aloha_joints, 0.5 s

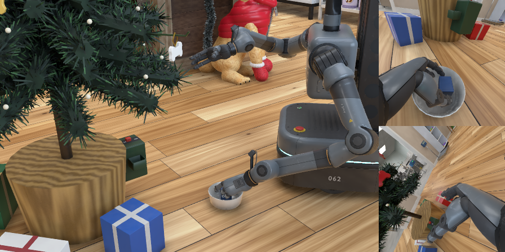R joints 30 59 -20 123 -137 45 -52, 573 -46 492, 40 91 -14, 86 -42 -29, 96, tips 17 -13 122, 29 106 124, 6 107 125, -18 107 121. L joints -30 38 -18 105 3 -16 88, 421 310 55, 35 -57 -74, -81 -59 8, 37, tips 18 -10 123, 27 -82 125, 6 -44 67, -13 -41 60. Torso joints 13. Camera 201 1793 1030, 21 -88 -42, -98 -22 -4
[-0.520, 0.661, -0.308, 1.830, 0.050, -0.273, 1.530, 0.38, 0.018, -0.010, 0.123, 0.027, -0.082, 0.125, 0.006, -0.044, 0.067, -0.013, -0.041, 0.060, 0.519, 1.024, -0.352, 2.150, -2.394, 0.778, -0.900, 1.00, 0.017, -0.013, 0.122, 0.029, 0.106, 0.124, 0.006, 0.107, 0.125, -0.018, 0.107, 0.121, 0.013]

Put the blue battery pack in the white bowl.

[-0.553, 0.707, -0.287, 1.910, 0.070, -0.311, 1.547, 0.39, 0.016, -0.010, 0.124, 0.027, -0.082, 0.125, 0.006, -0.044, 0.074, -0.013, -0.040, 0.066, 0.518, 1.024, -0.352, 2.150, -2.394, 0.778, -0.900, 1.00, 0.017, -0.013, 0.122, 0.029, 0.106, 0.124, 0.006, 0.107, 0.125, -0.018, 0.107, 0.121, 0.013]
